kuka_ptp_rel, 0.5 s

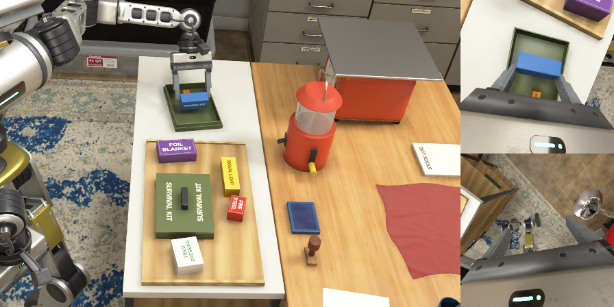R joints -32 128 33 120 116 -71 46, 370 -264 199, 0 0 -100, 0 -100 0, 110. L joints 117 124 -117 86 -75 81 -84, 216 581 52, 34 -35 -87, -72 -69 0, 78. Torso joints 427. Base. Camera 926 -723 1162, -30 69 -66, 87 48 11

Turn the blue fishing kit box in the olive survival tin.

L: PTP_REL {A1 9.27, A2 1.24, A3 -7.10, A4 -12.69, A5 10.15, A6 4.14, A7 -12.58}
L: GRIP(72.8)
